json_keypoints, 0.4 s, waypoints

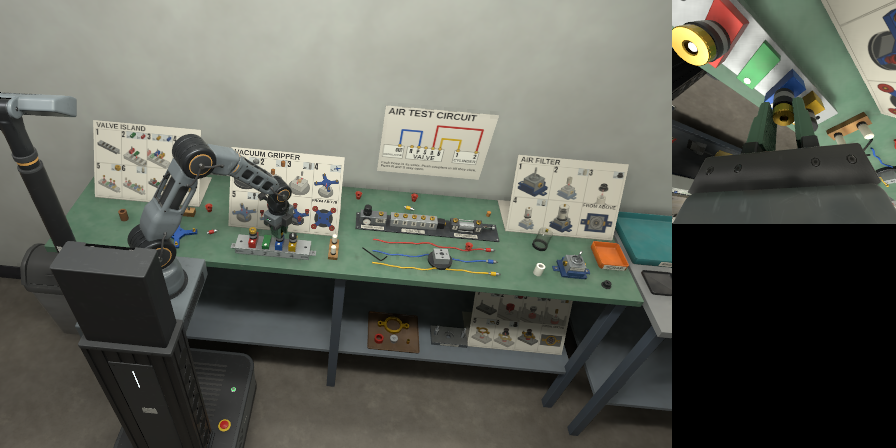R 325 -333 100, 0 0 -100, 83 -55 0, 24. Base. Camera -922 -566 1323, 73 2 -68, 8 -100 5
{"arm": {"points": [324.5, -333.3, 220.4, 306.3, -321.3, 100.3, 342.8, -345.5, 100.4]}, "base": [0.0, 0.0, 0.000]}

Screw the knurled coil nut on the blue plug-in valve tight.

{"arm": {"points": [324.7, -333.3, 220.4, 324.7, -316.5, 100.4, 324.7, -350.3, 100.4]}}
